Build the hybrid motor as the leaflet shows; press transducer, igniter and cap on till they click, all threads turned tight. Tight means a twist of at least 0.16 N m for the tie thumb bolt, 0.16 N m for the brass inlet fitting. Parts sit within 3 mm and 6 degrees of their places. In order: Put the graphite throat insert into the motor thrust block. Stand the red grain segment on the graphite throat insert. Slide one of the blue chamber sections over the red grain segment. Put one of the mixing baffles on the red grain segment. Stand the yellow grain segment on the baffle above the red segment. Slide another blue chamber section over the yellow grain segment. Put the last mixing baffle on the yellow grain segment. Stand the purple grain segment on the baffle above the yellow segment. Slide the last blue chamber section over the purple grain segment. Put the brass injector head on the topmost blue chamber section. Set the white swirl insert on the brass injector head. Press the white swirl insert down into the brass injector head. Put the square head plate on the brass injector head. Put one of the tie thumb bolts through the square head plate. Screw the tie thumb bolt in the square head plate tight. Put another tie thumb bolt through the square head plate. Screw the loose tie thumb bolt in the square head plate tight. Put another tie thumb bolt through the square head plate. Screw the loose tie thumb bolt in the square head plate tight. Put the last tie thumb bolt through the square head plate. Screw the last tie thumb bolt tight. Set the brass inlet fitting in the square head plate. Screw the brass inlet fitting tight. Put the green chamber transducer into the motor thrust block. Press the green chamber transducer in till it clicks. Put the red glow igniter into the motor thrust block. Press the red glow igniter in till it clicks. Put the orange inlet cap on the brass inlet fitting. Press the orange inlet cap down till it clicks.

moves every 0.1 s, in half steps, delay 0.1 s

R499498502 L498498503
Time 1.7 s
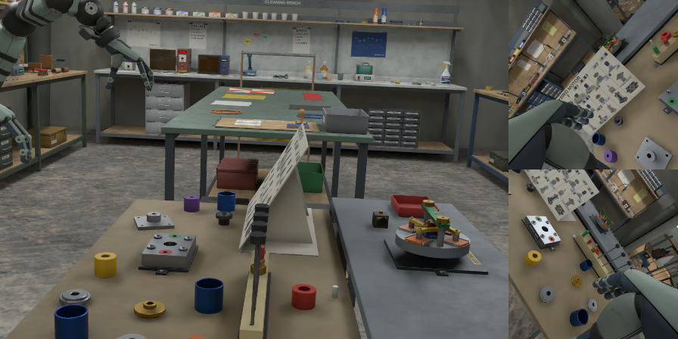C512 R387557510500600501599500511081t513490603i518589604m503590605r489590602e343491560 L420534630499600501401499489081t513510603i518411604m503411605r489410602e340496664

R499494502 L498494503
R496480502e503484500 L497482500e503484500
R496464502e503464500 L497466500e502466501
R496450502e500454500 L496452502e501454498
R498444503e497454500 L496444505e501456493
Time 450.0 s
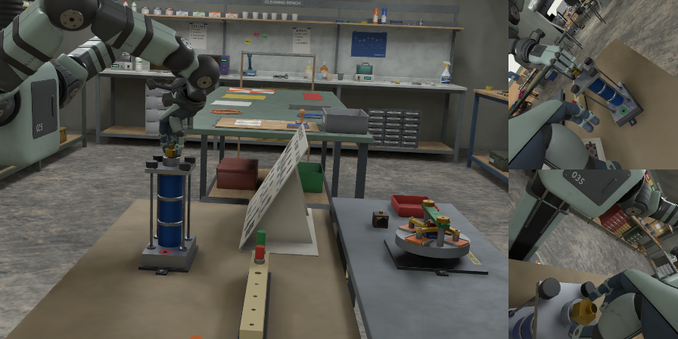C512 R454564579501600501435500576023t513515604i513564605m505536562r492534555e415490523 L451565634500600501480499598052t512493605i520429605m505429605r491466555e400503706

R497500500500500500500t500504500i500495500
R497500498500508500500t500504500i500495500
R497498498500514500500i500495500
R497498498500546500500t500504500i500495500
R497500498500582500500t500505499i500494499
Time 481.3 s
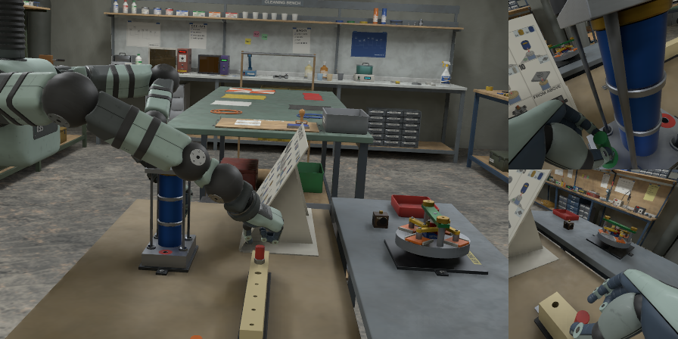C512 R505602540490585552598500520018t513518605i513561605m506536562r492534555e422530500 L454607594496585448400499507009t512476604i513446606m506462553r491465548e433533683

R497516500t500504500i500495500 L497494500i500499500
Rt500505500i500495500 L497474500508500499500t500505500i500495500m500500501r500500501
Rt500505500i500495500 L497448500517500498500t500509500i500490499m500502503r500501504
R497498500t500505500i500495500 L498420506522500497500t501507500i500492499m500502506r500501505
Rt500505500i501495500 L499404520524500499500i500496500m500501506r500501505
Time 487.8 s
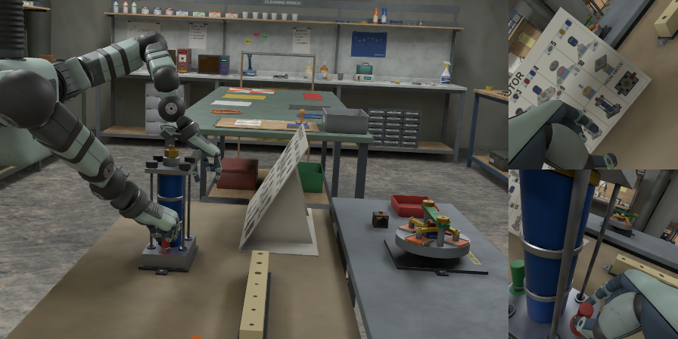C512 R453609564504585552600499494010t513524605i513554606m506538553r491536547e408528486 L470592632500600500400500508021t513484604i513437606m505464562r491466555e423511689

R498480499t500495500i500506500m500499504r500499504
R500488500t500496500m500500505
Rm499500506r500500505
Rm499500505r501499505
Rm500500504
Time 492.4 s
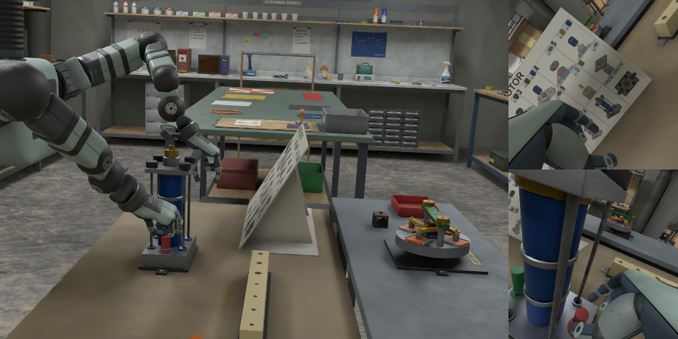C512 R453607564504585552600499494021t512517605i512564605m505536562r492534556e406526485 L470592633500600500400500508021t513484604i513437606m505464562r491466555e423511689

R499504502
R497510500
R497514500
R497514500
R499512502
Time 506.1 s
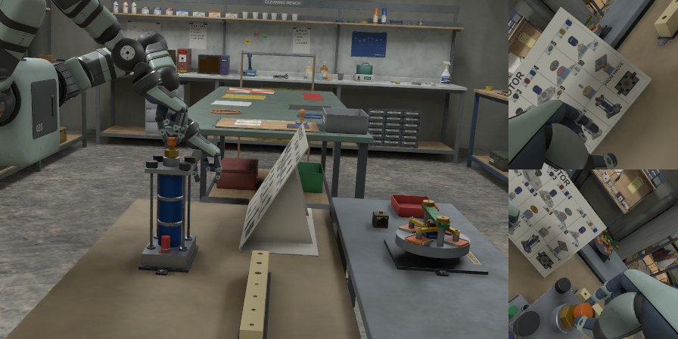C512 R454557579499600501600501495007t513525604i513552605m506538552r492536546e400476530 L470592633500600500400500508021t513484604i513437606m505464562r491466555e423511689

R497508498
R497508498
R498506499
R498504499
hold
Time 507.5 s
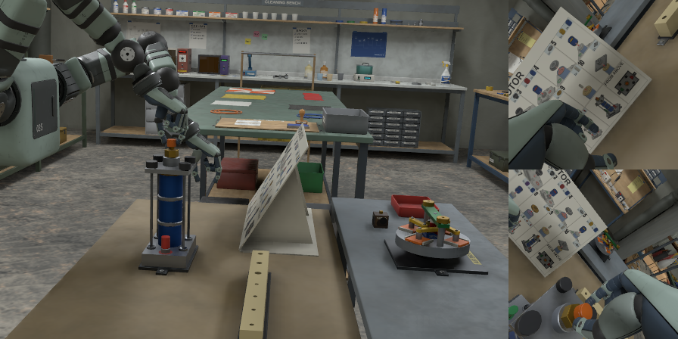C512 R454557579499600500600501495011t513523604i513554605m506538552r492536546e400475530 L470592633500600500400500508021t513484604i513437606m505464562r491466555e423511689

R498490499t500496500m500498506
Rt500499500m500499506r500499504
Rm500500505r500499505
Rm500501504
Rt500502500i500498500m500500504r500499504
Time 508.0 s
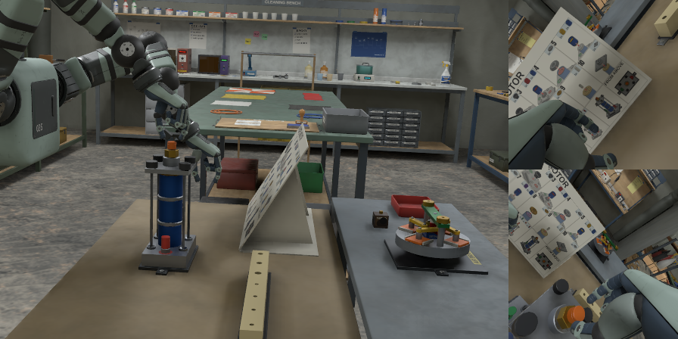C512 R454555579499600501600501495017t513519604i513560605m506536559r492534551e399475530 L470592633500600500400500508021t513484604i513437606m505464562r491466555e423511689

Rt500505500i500495500
R496500499
Rt500504500i500495500
Rt500504500i500495500
Rt500504500i500495500
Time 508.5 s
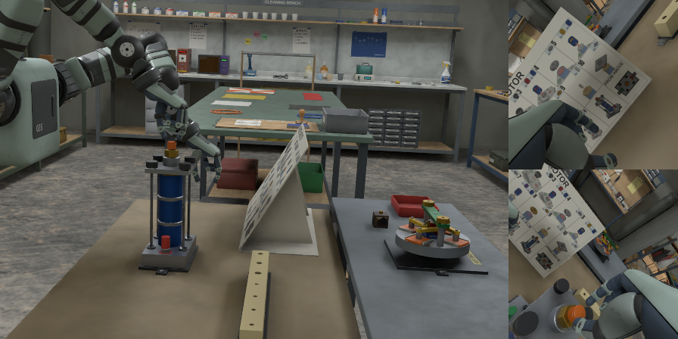C512 R454555579499600501600501495010t513523604i513555605m506536563r492533555e399475530 L470592633500600500400500508021t513484604i513437606m505464562r491466555e423511689

Rt500504500i500495500
Rt500504500i501495500
Rt500504500i501495500
Rt500504500i501494500
Rt499504500i500495500
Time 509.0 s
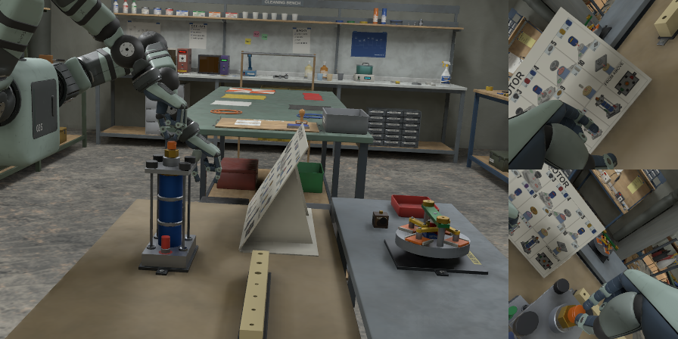C512 R454555579499600501600501495001t513529604i514548606m506536563r492533555e399475530 L470592633500600500400500508021t513484604i513437606m505464562r491466555e423511689

Rt499504500i500495499
Rt500505500
Rt500505500
Rt501504499i501496499m500500499
Rt501504498i501494498m500500498r500501498
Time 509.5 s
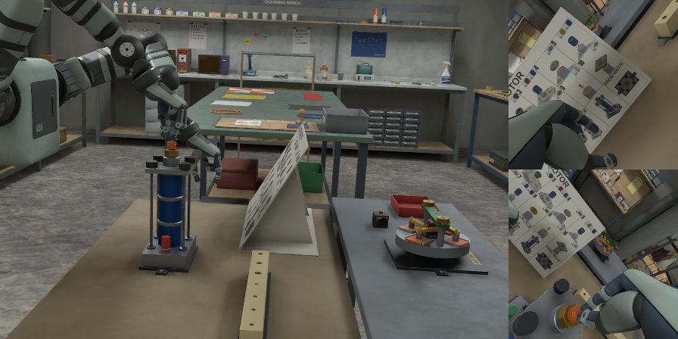C512 R454555579499600501600501495000t512533605i514543605m506536563r492533555e399475530 L470592633500600500400500508021t513484604i513437606m505464562r491466555e423511689

Rt501504498m500500497r500500498
Rm500500497r500500497
R498504499r500500498
R500508497m500500498
R498510499r500501499
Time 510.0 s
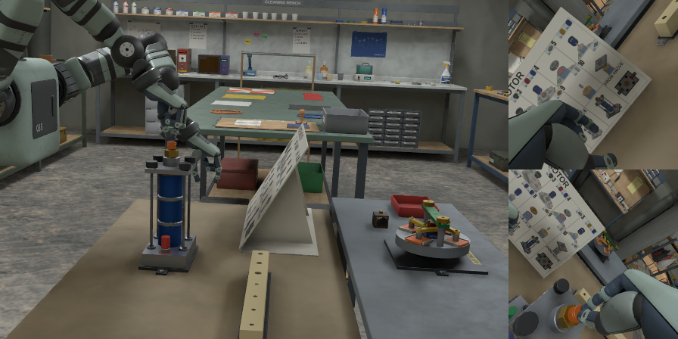C512 R454556579499600501600501495000t513533604i514542605m506536559r492534552e399475530 L470592633500600500400500508021t513484604i513437606m505464562r491466555e423511689

R497512498t501508497i502492497e512510497
R497516498
R497522498i501492497
R494526498t501509497
R494530498t501509498
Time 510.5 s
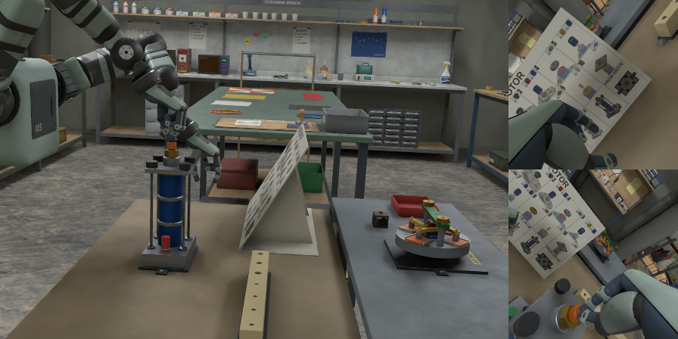C512 R454557579500600501600500495000t512533604i515540605m506536558r492535551e401476529 L469591633500600500400500508021t513484604i513437606m505464562r491466555e423511689

R495532496
R495534496
R495534496
Rt502510497
R492534497t502512496i501493497
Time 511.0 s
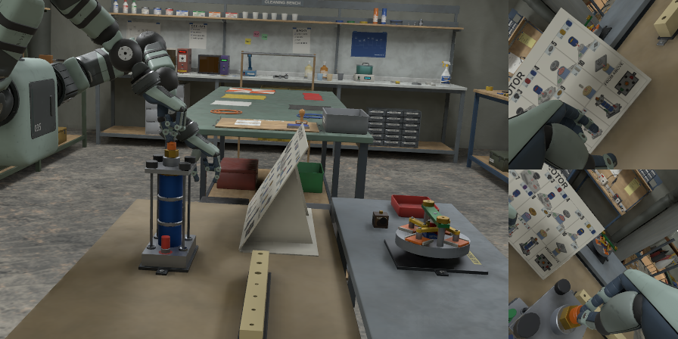C512 R454557579501600502600499494000t511532605i515539604m506536558r492535551e401476529 L469592633500600500400500508021t513484604i513437606m505464562r491466555e424511689

Rt502513495i501491496m500501499
R492532497r500500499
R494526498t502507497i501498499m500500501r500500501
R494516498t502495499i499511501m500500503r500499503
R496506499t501488500i498520501m500500505r500499504
R496498499t501487500i498522501
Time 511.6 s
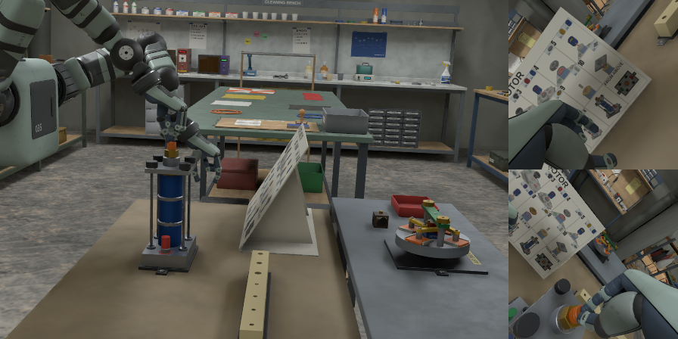C512 R454557579500600501600500494000t512531604i515540604m506537559r492534552e401476529 L469592633500600500400500508021t513484604i513437606m505464562r491466555e424511689

R497494498t500489500i498524501
R498492496t500495500i499514500
Ri500502500
Ri500497501
hold
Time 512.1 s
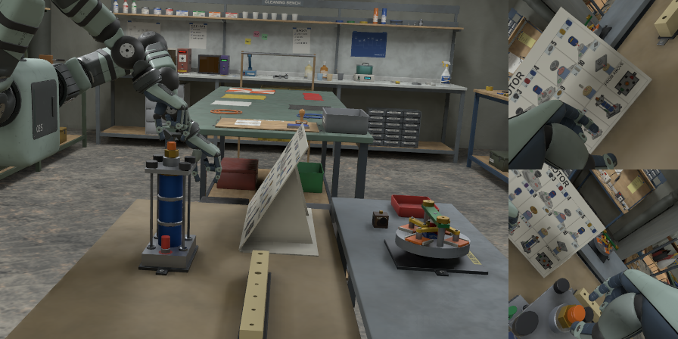C512 R454556579499600501600501495020t513518604i513564605m506537562r492534555e400476529 L470592633500600500400500508021t513484604i513437606m505464562r491466555e423511689

R497502500
R497508500
R497514498
R497514498
R498512499
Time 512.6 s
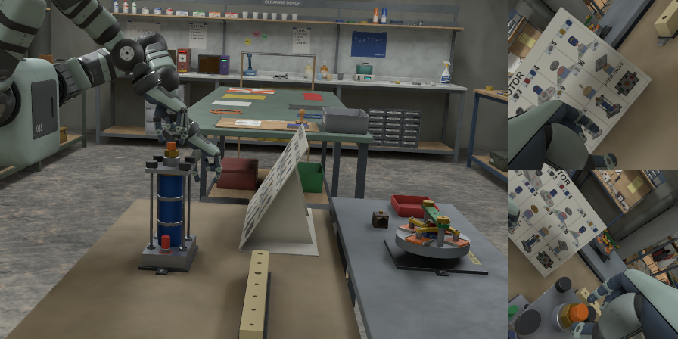C512 R454558579499600500600501495019t513518605i513561606m506537562r492534555e400476529 L470592633500600500400500508021t513484604i513437606m505464562r491466555e423511689

hold
hold
hold
Rt500504500i500496500
R497500498t500505500i500494500
Rt500505500i500494500
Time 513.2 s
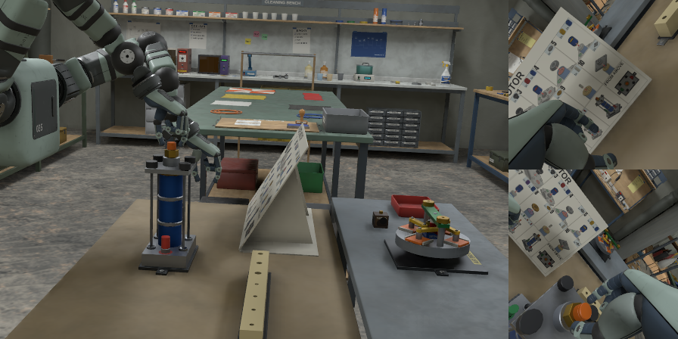C512 R454559579499600500600501495017t513519605i513559606m506537562r492534555e401476530 L470592633500600500400500508021t513484604i513437606m505464562r491466555e423511689

Rt500505500i500494500
Rt500504500i500494500
Rt500504500i501493500
Rt500501500i501496499
Rt500506498i501492497m500500499
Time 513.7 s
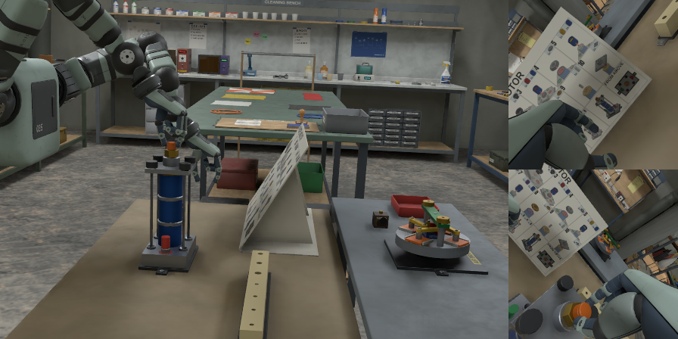C512 R454559579499600501600501495009t513524605i513554606m506537562r492534555e401476530 L470592633500600500400500508021t513484604i513437606m505464562r491466555e423511689

Rt501511497i502488496m500500497r500500498
Rt501513496i502486495
Rm500500497r500500497
Rt501513496i502486495m500500497
R497498500t501511497i502488496r500500498
R497496500t500507498i501492498m500500497r500500498
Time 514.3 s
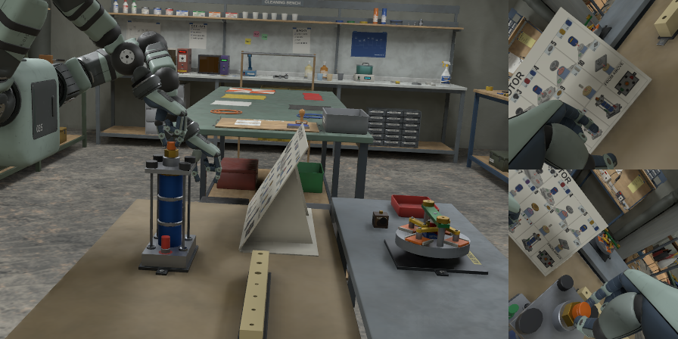C512 R454559579499600500600501495007t513525604i513552605m506537559r492534552e401476530 L470592633500600500400500508021t513484604i513437606m505464562r491466555e423511689

Rt500506499i501493499r500500498
R497494500i501493498m500500498
Rr500501499
Rt501506498
Rt501508498i501492498
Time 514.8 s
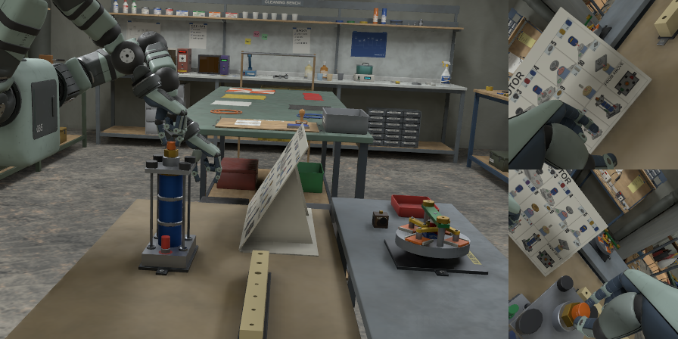C512 R454559579499600500600501495008t512524605i513552606m506537555r492534550e401476530 L470592633500600500400500508021t513484604i513437606m505464562r491466555e423511689

Rt501509497i501490497m500500499r500501499
Rt501511497i502489497m500500498
Rt501512497i502488496r499501498
Rt501513496i502486495
Rt501506498i501493498
R498498499t500499500i500501500m500500501r501500501
R498500499
Rt500499500i500501500
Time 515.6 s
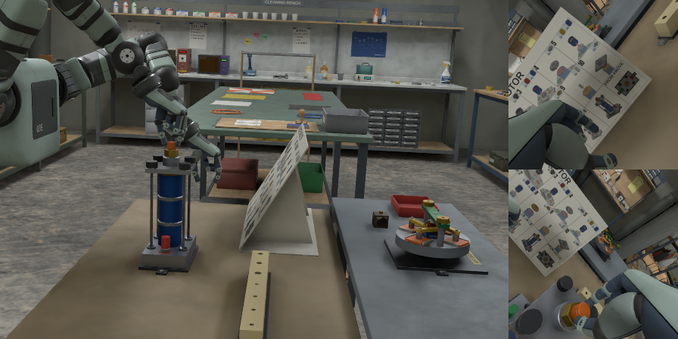C512 R454559579499600500600501495008t513524604i513553606m506537553r491536548e401476530 L470592633500600500400500508021t513484604i513437606m505464562r491466555e423511689

R496498499i500501500
Rt500499500i500501500
R496484499t500496500i500505500r500499501
R496462499t500492500i500508499m500501503r500499503
R481442492t500489500i500510499m499500504r499499504
R454430481t500488500i500511500m499500505r499499504e453482463
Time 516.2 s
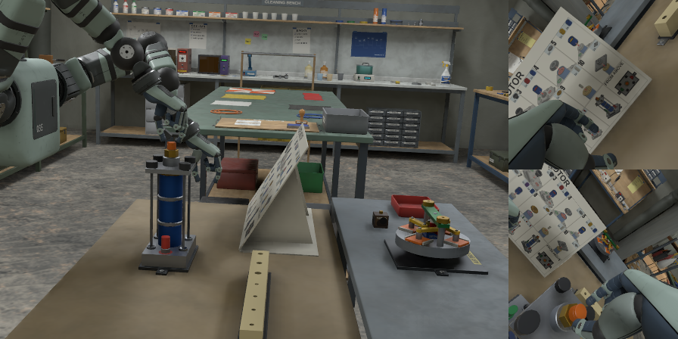C512 R454555579499600501600501495016t512520605i513558606m506537555r492535550e399475529 L470592633500600500400500508021t513484604i513437606m505464562r491466555e423511689

R431432471t500490500i500509500m499499504r500499504e454490446
R418442465t500495500m500499504e446494442
R416460464r500500502e444496448
R421478468e460504453
R440496476e483510464
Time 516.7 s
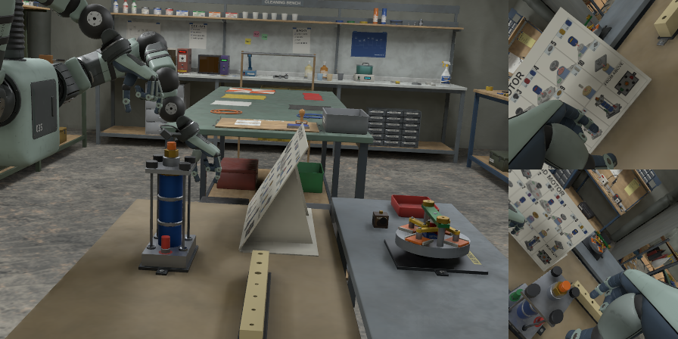C512 R437540572500600501600500495033t512508605i513570605m505536562r492534555e385472517 L469592633500600500400500508021t513484604i513437606m505464562r491466555e423511689

R466512485e498508480
R484518495
R493510499
hold
hold
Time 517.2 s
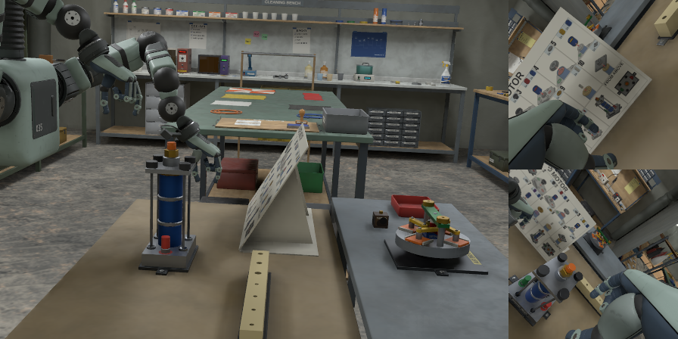C512 R429542569499600501600501495033t512508605i513571605m505536562r492534555e382473511 L470592633500600500400500508021t513484604i513437606m505464562r491466555e423511689

hold
hold
hold
hold
hold
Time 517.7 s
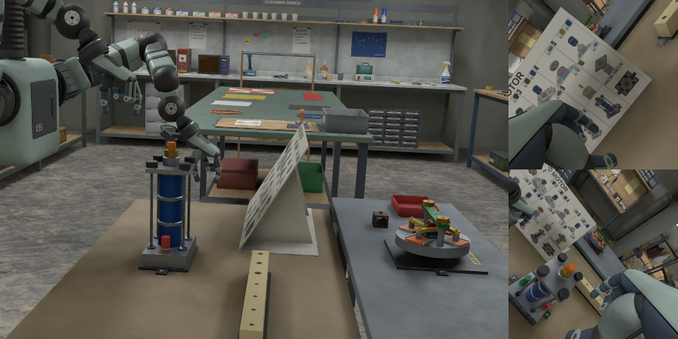C512 R428541569499600501600501495033t512508605i513571605m505536562r492534555e382473511 L470592633500600500400500508021t513484604i513437606m505464562r491466555e423511689

hold
hold
hold
hold
hold
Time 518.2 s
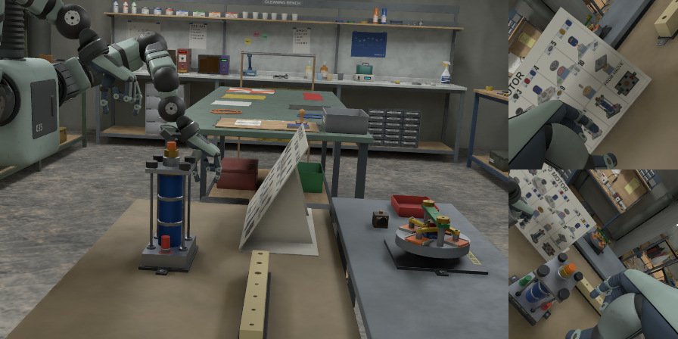C512 R428541569499600501600501495033t512508605i513571605m505536562r492534555e382473511 L470592633500600500400500508021t513484604i513437606m505464562r491466555e423511689

done
